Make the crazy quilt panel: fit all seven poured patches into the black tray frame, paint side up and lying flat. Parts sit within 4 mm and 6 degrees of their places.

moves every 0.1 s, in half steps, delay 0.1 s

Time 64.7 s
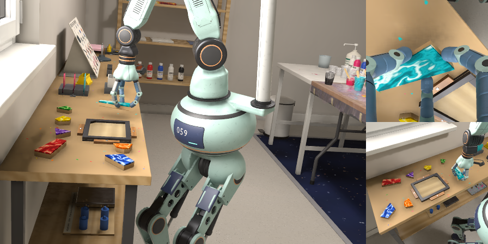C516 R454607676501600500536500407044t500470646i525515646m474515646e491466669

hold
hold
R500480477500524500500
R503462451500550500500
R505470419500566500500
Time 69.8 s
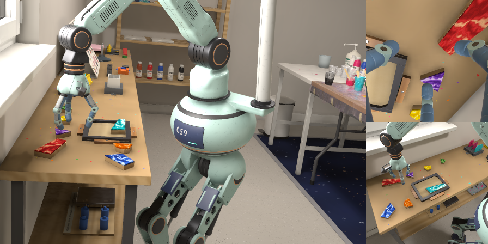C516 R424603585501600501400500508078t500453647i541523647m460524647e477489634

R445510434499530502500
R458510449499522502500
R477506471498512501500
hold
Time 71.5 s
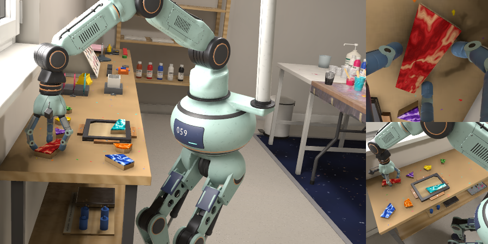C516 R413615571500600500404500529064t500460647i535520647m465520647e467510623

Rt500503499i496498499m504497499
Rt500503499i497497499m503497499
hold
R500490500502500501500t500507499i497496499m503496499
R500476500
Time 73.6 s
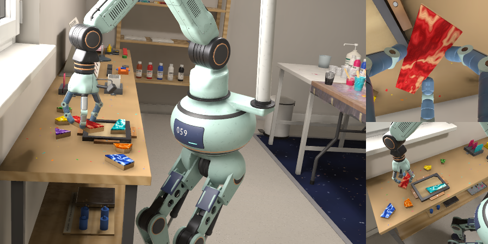C516 R434602592500600502438501422053t500463647i528518646m472518646e481484636

R560502561503412497500
R559508559502416499500i499495499
R551516551501424498500
R532526529501450498500
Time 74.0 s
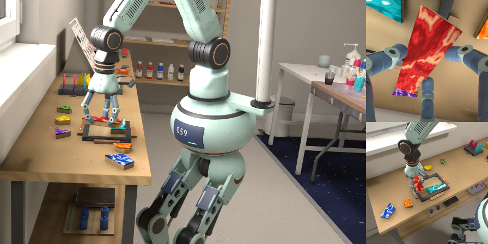C516 R447603606499600503498503400053t500463647i528518646m472518646e488476643

R513532512502478499500
R503522503
hold
hold
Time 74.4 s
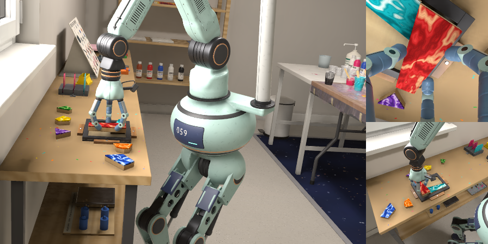C516 R449608608500600504514504401053t500463647i528517646m472518646e488476642

hold
R501502498
R501506498
R500510500498500499500
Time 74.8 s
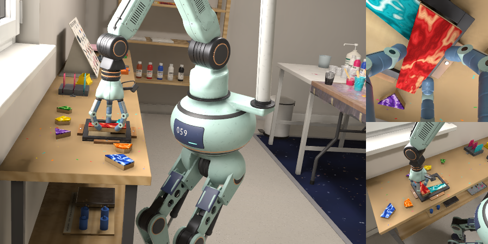C516 R450609608500600504514504401053t500463647i528517646m472518646e488477642

R500512500
R500514500i500496500m500496500
R500514500
R501510498
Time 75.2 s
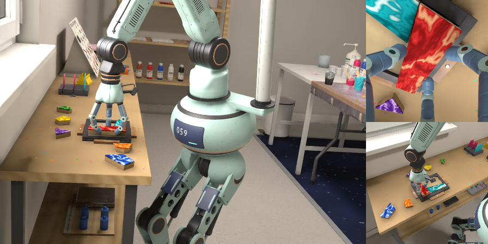C516 R450611608500600503514503401053t500463647i529518646m472517646e486478641

R502506499
hold
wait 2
Rt500503499i500498499m500498499
Rt500501500i499500500m501500500
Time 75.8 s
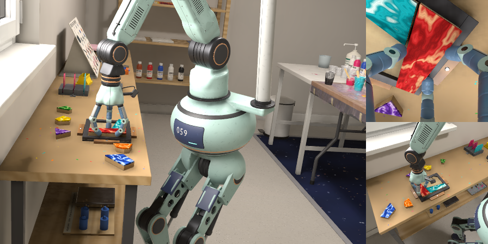C516 R450613608500600503514503401053t500463647i529517647m472517646e486479640

Rt500498500i502501500m498501500
Rt500496500i504502500m496502500
Rt500492499i509504500m490504500
Rt500494499i508504500
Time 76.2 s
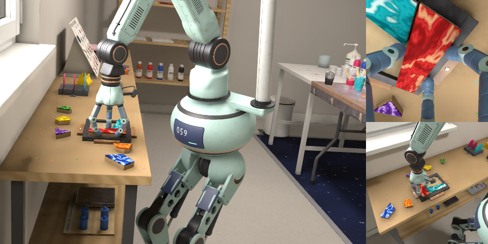C516 R450613608500600503514503401057t500461647i530519647m471518646e486479640

Rt500498499
Rt500501500i503501500
Ri501500500
hold
hold
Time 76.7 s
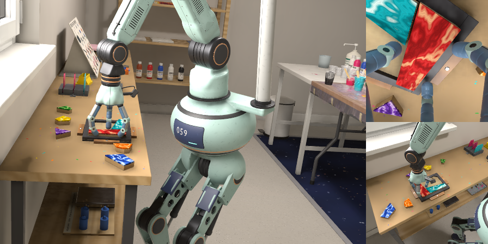C516 R450612608500600503514503401071t500456647i538522647m463522646e486479641

R501472498498506499500t500501500i499499500m500499500
R503448490498516499500
R515454460499542502500
R526476426499570502500
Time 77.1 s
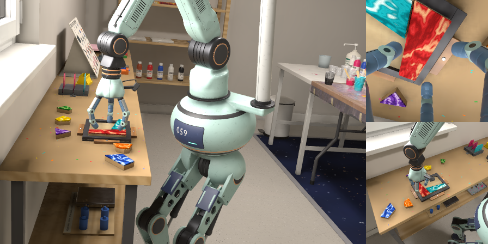C516 R450605606500600502504502400070t500457647i537521647m462521646e489476643

R531490407500584500500
R530498402498588499500
R530500402498586499500
R532502403498588499500
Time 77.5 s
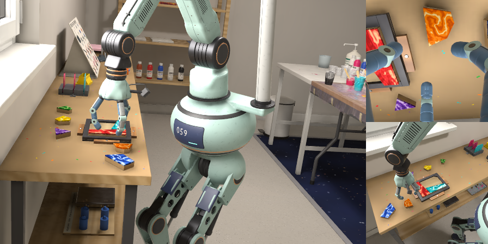C516 R457603586500600502444501417070t500457647i537521647m462521646e492478636

R531504405498586499500
R530506409498582499500
R527506422498570501500
R520506439498554501500
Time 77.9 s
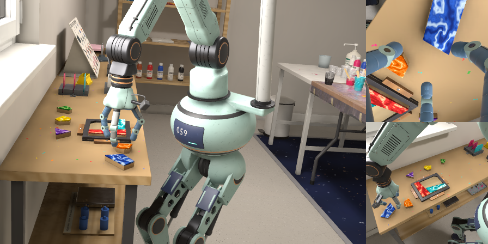C516 R464604566500600502406500465070t500457647i537521647m462521646e493485626

R511504466498530499500
hold
hold
R499500502498500499500
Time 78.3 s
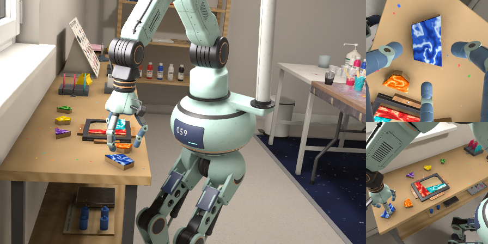C516 R466605559500600501401500484070t500457647i537521647m462521646e494489621

R500500500
R500504500t500501500m501500500
R500524500t500504499i495497499m505497499
R500546500t500501500i499500500m501500500
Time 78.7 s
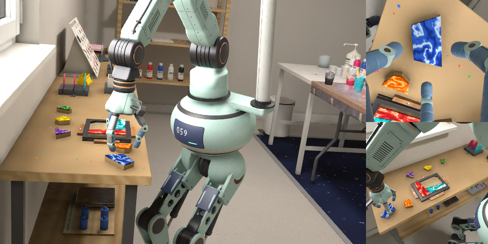C516 R466606559500600500401500484069t500457647i537521647m463521646e494489621

R500550500t500504499i495497499m505497499
R500538500t500499501i502501501m499501501
R500520500t500499500
R500506500
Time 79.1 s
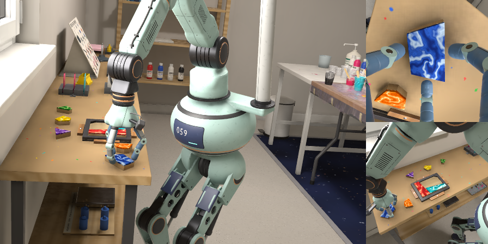C516 R466615559500600501401500484063t500460646i534520646m466520646e492494618

hold
hold
Rt500506501i494497500m505497500
Rt500501500i498499499m502499499
Rt500504500i494497499m506497499
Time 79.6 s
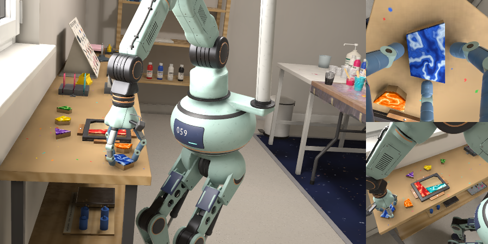C516 R466615559500600501401500484062t500461647i534520647m466520647e492494617

Rt500506500i495497500m504497500
Rt500505500
Rt500505500i496498500m503498500
Rt500501500i499500500m504498500
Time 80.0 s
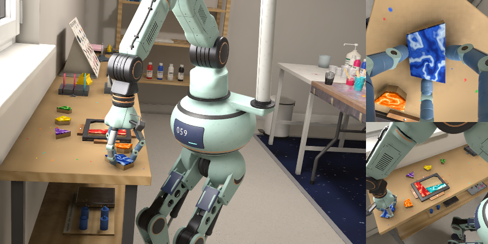C516 R466615559500600500401500484052t500466647i529517647m470517647e492494617

Rt500504499i496497499m504498499
Rt500504499i495496498m504498499
R500490500t500505499i494496498m504498499
R500476500
R500462500
R500456500
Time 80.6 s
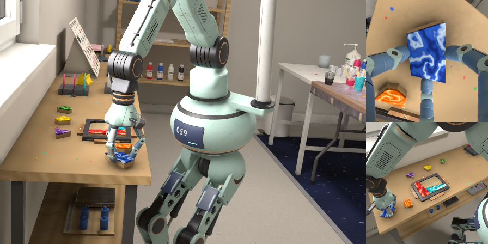C516 R466613559500600501401500484050t500467647i528517647m472516646e492493618

R502470501
hold
hold
hold
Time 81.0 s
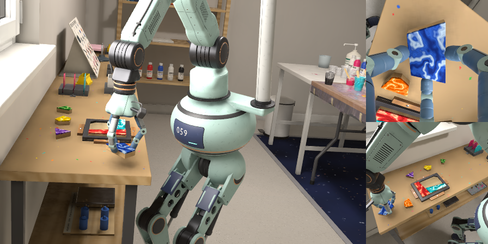C516 R466607559500600500401500484050t500467647i528517647m472516646e494489621

R493478519500470500500
R484458543500438500500
R472464573500422500500
R464484596502414501500
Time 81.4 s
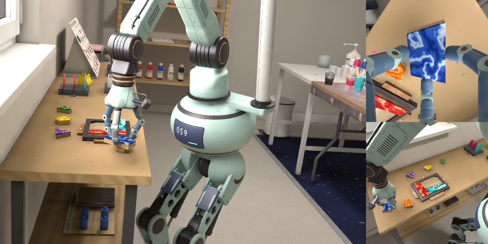C516 R464601566500600500411500455050t500467647i528517647m472516646e494485625

R462494606502410501500i496495499
R462498606502410501500
R464498606502412501500
R463500608502410501500
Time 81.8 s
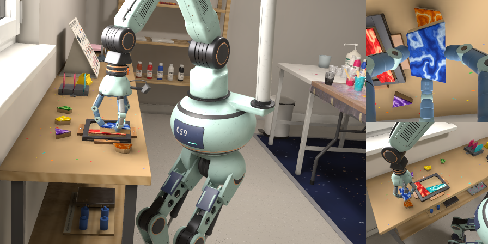C516 R455600589500600501458500409050t500467647i529516647m472516646e493477637

R461500608502408501500
R462502606502410501500
R462506606501410502500
R464508606501412502500
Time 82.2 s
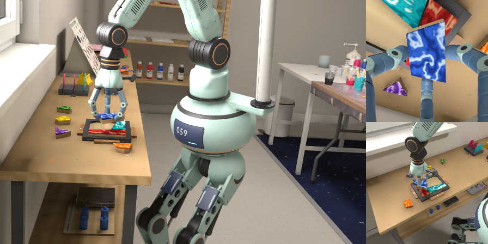C516 R447600612500600500525500403050t500467647i529516647m472516646e491472647

R464514604504414501500
R468524591504422501500
R481542555502450501500
R494554521
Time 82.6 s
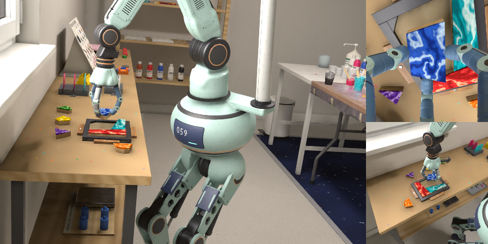C516 R440605633500600500576500435050t500467647i529516647m472516646e488471654

R501548504
R500532500
R500516500
hold
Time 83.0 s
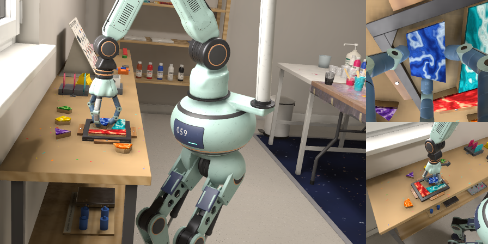C516 R440614634500600501578501437050t500467647i529516647m472516646e481476652

Ri494497498m502498499
hold
Rt500503499i496498499
Rt500501500i499499500m501500500
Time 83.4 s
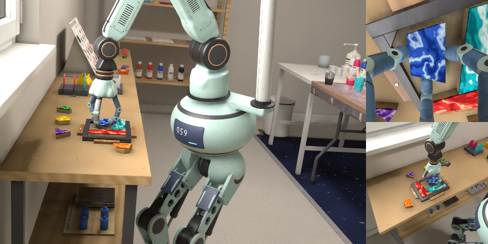C516 R440614634500600501578501437050t500467647i528517647m471516646e481476651

Rt500499500i502500500m500501500
Rt500497500i504501500m498502500
Rt500496500i504502500m496502500
Rt500496500m497502500
Rt500498500
Rm499501500
R500500500501500498500
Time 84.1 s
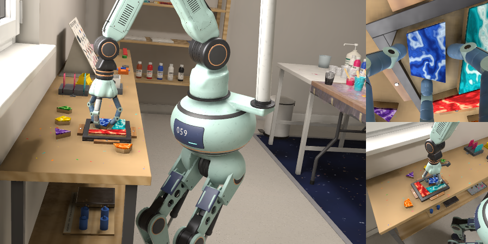C516 R440614634499600501578501437059t500462647i533519647m468518646e481476651

R500498500506500487500
R500498500509500475500
R500498500510500472500
R503496503509500473500
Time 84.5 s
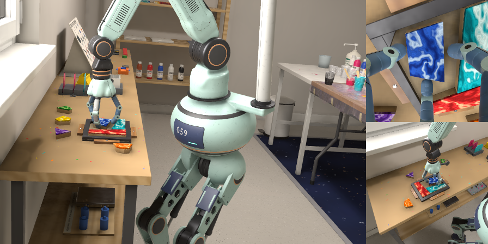C516 R441613634509600504577496437060t500462647i533519647m468519646e478478651

R513498506507500483500
R519500507
R520500510
R516500508500502500500
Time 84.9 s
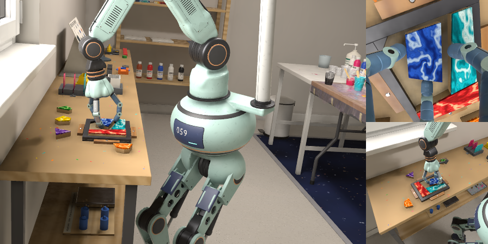C516 R443613635521597509576489436060t500462647i533519647m468519646e475481650

R511500505
R507500504
hold
hold
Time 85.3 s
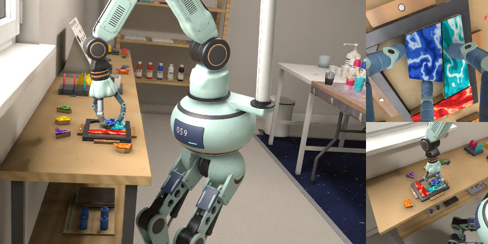C516 R446613637521597509576489436060t500462647i533519647m468519646e477479650

hold
R502482501495500511500
R504462499491500525500
R508448500490500528500
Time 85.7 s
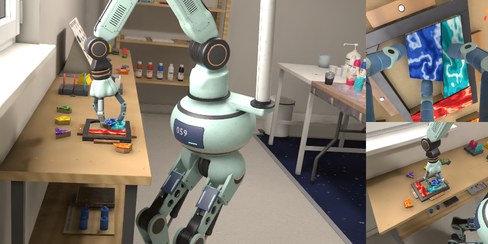C516 R446611637518598507576491436060t500462647i533519647m468519646e479477651

R508446500491500527500
R502468501494500515500
R500490500
hold
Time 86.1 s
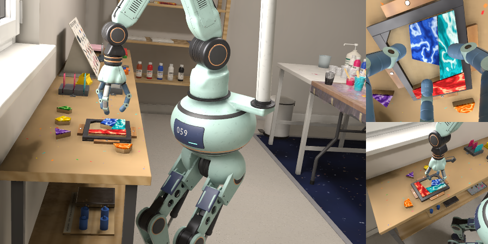C516 R447602637501600501577500436060t500462647i533519647m468519646e492468657

R500500500500500500500
R500500500
Rm499500500
Rt500494502i505503502m494503502
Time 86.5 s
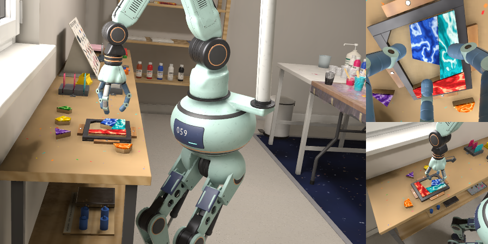C516 R447602636500600501577500436060t500462647i533519647m468519646e492468657

Rt500480504i518510504m482510504
Rt500466502i529517502m472517502
Rt500463498i531518498m470518499
Rt500475496i523514496m476514496
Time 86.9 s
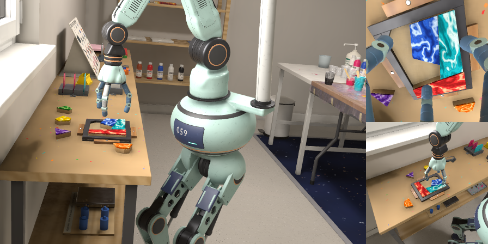C516 R447602636501600501577500436107t500437651i553531651m447530650e492468657

Rt500487497
Rt500495498m494503498
Ri502501499
Rt500500499
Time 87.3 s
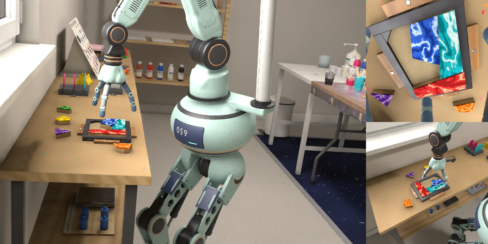C516 R447602636501600501577500436142t500418647i570541647m429541647e492468657

R501500498t500506500i495497500m505497500
R506502487500502500500t500514500i490494500m510494500
R509502473500506500500i490494500m510494500
R512504462500508500500t500510500i491494500m509495500
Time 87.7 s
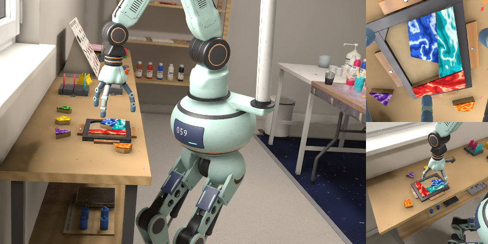C516 R447602634501600501576500435131t500427647i564537647m436537647e492468657

R517504453500510500500t500506500i491494500m509495500
R521504445500512500500t500505500i491494500m509495500
R522504440500512500500t500505500i491495500m509495500
R523504436498514499500t500506500i490495500m509495500
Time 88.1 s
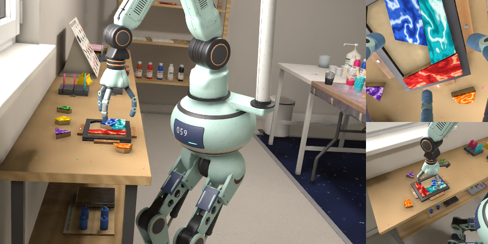C516 R451603624500600501571501429108t500436647i553530647m447531647e493469653

R524502434498514499500t500507500i490495500m510495500
R524502434498514499500t500508500i490494500m510495500
R524502434500514500500t500508500i490494497m510494498
R524502434500512500500t500508500i490494493m510494494
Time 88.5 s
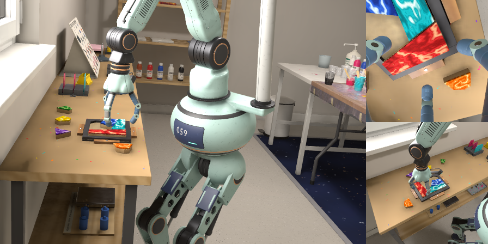C516 R456603609500600501563501422086t500444647i542524647m458525647e493471647

R523504436498512499500t500508500i490494489m510494490
R522506440498512499500t500509499i491495488m510494487
R521508444498512499500t500512493i496498494m504498494
R520510449498512499500t500512490i497499496m503498495
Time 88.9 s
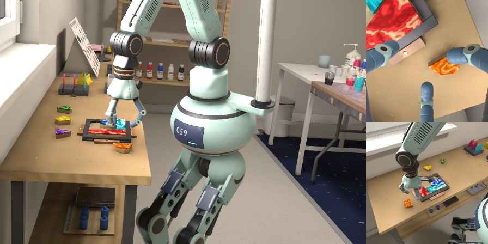C516 R461604595500600501555501417059t500454646i529517635m471517636e494474641

R516508455498510499500t500511487
R514508462500508500500t500508496i496497497m504497497
R512506470500506500500t500508501i489493494m511493494
R507504481t500498504i501500500m499500500
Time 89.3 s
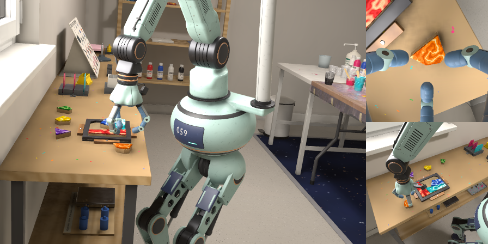C516 R465606586499600501549501413046t500468635i526515632m473515632e494478635

Rt500499496m497502501
Rt500498496
Ri503502501
R500504500t500500498
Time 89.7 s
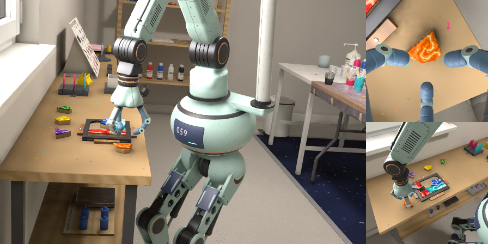C516 R465607584500600501548501412047t500468634i527516632m473516632e494479633

R500526500
R499546502
R498548501
R500538500
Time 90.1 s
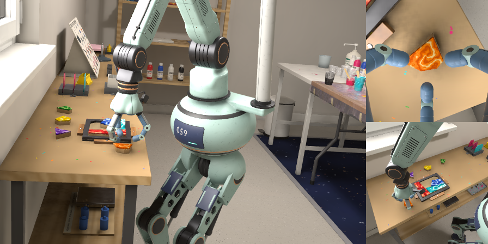C516 R465613585500600501548501412048t500468632i528516633m472516632e493481631

R500522500
hold
hold
hold
Rt500504500i496497500m504498500
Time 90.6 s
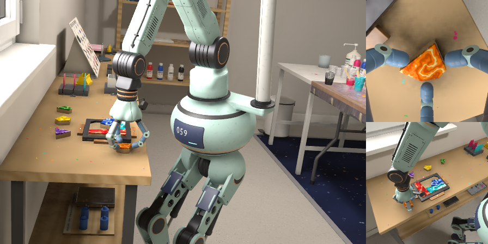C516 R465617585500600501548501412048t500468632i528516633m472516632e491484628

hold
Rt500504500i496498500m504498500
Rt500504500i496498500m504498500
Rt500501500i499500500m501500500
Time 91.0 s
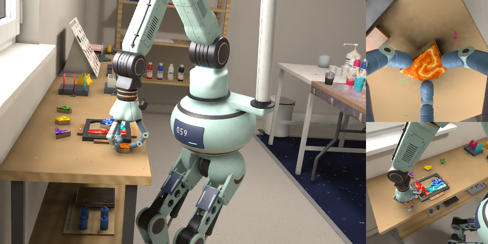C516 R465617585500600501548501412039t500472632i524514632m476514632e491484628

Rt500503499i497498499m503498499
hold
hold
R500494500t500503499
R500482500
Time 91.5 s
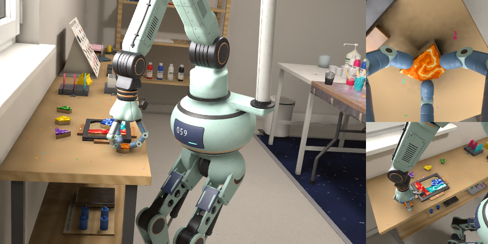C516 R465617585500600501548501412037t500473633i523513632m477514633e491484628

R500470500
R502458501
R500462500
R500482500
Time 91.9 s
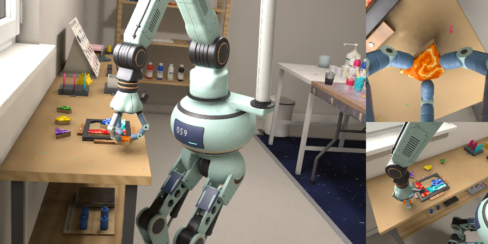C516 R465610585500600501548501412037t500473633i523513632m477514633e493481631

hold
hold
R500500500
R499496504500506500500
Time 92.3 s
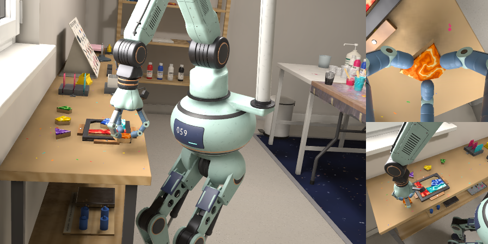C516 R465609585500600501548501412037t500473633i523513632m477514633e494480633

R491476518500530500500
R480460536498558499500
R465470563498578499500
R452490587501586498500
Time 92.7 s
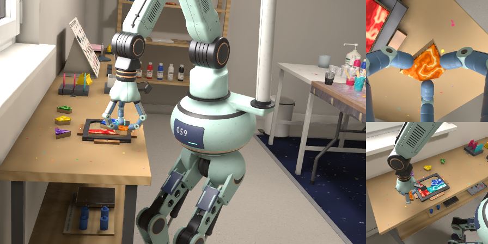C516 R462603590500600500519500402037t500473633i523513632m477514633e495476637

R446500595501588498500
R445500597500590500500
R448500596502588501500
R445502597502590501500
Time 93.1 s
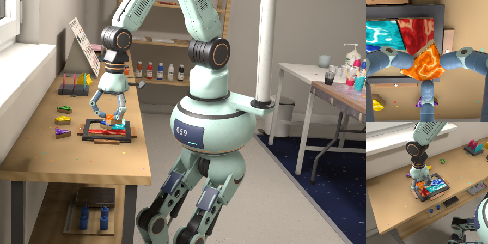C516 R451603611500600499453500412037t500473633i523513632m477514633e492472646

R446504595502588501500
R448504594502586501500
R455510585500578500500
R463518571500566500500
